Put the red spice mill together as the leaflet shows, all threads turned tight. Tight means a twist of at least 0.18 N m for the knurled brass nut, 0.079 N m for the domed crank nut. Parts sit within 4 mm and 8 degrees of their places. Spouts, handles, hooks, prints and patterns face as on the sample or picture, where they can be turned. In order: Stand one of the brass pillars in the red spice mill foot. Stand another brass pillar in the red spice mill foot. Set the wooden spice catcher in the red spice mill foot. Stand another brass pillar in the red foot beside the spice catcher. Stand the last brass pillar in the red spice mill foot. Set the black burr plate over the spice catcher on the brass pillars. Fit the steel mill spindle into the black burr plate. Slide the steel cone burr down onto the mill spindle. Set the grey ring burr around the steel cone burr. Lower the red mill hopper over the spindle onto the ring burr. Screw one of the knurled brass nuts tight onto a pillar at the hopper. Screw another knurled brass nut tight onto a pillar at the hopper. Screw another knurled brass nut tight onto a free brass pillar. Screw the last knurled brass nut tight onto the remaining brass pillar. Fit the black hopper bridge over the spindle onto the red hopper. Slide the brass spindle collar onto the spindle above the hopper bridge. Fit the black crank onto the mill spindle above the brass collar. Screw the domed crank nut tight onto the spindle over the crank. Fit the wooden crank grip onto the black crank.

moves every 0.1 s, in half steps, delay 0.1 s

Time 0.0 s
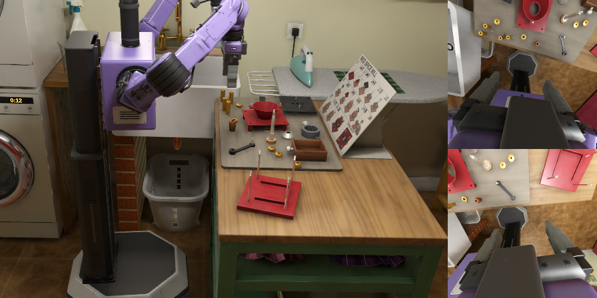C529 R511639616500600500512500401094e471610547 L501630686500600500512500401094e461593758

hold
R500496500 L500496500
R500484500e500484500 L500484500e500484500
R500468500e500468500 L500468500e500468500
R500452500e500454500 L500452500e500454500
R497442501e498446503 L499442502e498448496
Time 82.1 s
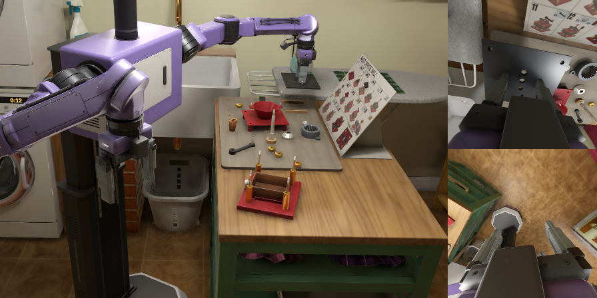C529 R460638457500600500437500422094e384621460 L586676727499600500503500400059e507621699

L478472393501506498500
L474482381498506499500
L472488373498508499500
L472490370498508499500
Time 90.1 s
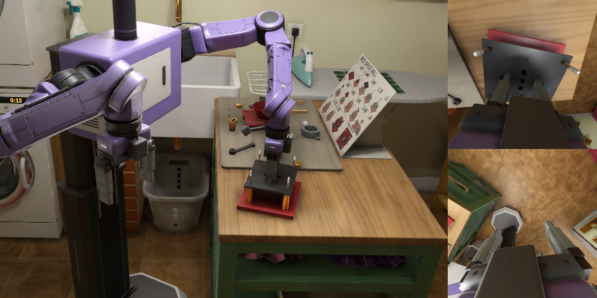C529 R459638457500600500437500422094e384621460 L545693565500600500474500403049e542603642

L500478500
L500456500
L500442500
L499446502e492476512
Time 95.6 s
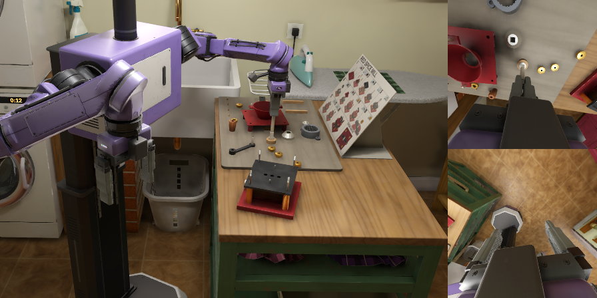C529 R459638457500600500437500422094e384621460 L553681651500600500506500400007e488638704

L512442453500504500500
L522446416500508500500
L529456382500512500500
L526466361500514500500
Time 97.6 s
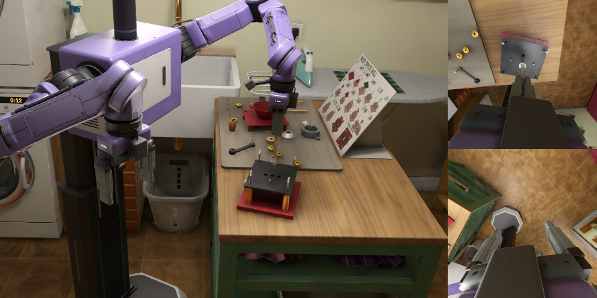C529 R459638457500600500437500422094e384621460 L546658565500600500474500403007e535586647

hold
L500500500
hold
hold
hold
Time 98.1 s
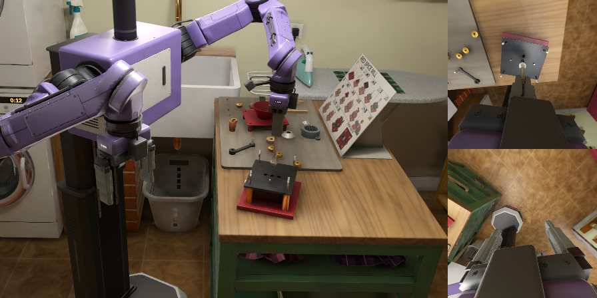C529 R459638457500600500437500422094e384621460 L546658565500600500474500403007e535586647

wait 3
L498514499
L498528499
L499538502
L499538502
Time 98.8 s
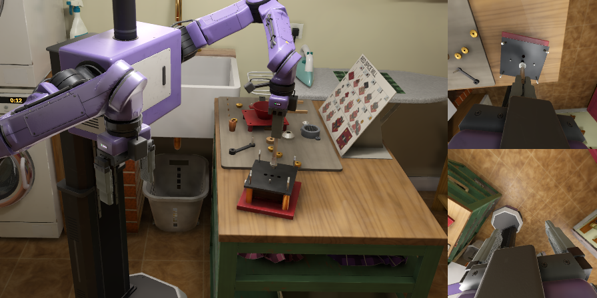C529 R459638457500600500437500422094e384621460 L545661565500600500474500403007e536587646

L499532502e508518498
L500526500
L500520500
L500520500
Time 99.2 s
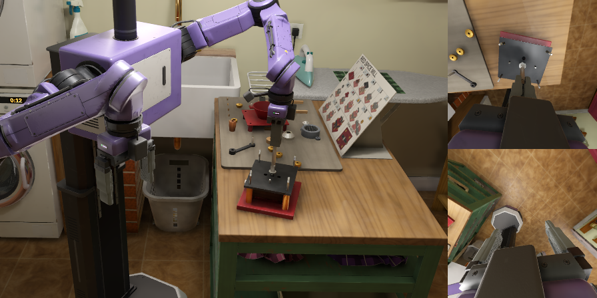C529 R459638457500600500437500422094e384621460 L545667565500600500474500403007e537590646

hold
L500506500
hold
hold
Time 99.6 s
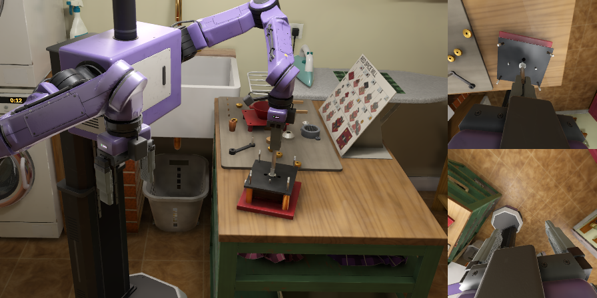C529 R459638457500600500437500422094e384621460 L545669565500600500474500403007e538590645

hold
L500504500500500500540
L500504500500500500540
L500504500500500500540
L500500500500500500522
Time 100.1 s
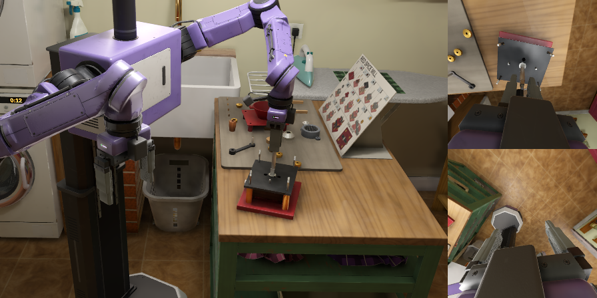C529 R459638457500600500437500422094e384621460 L545670565500600500474500403040e538590645

hold
hold
L500496500
L500484500
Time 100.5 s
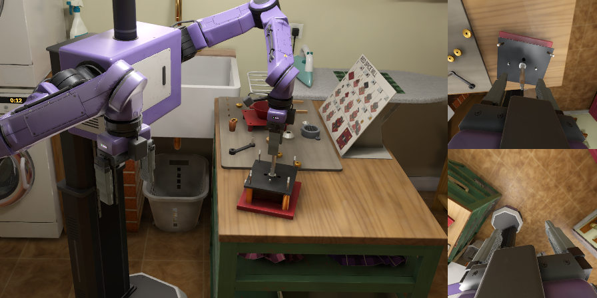C529 R459638457500600500437500422094e384621460 L545670565500600500474500403062e538590645

L501466503
L502444511502502501500e489482519
L508436527502508504500
L519456568505524511500
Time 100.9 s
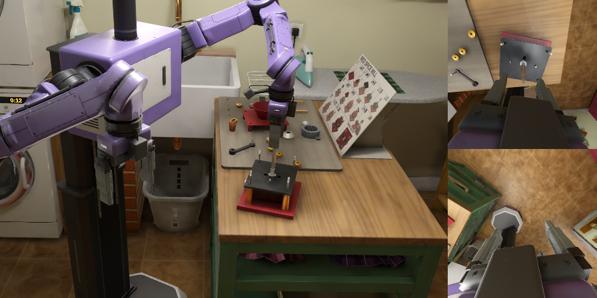C529 R459638457500600500437500422094e384621460 L546663566500600500473500404062e536588647

L533486609508540517500e488528586
L542510639510550521500e487546598
L548518648513552521500e483548590
L549518649514552519500e479542578
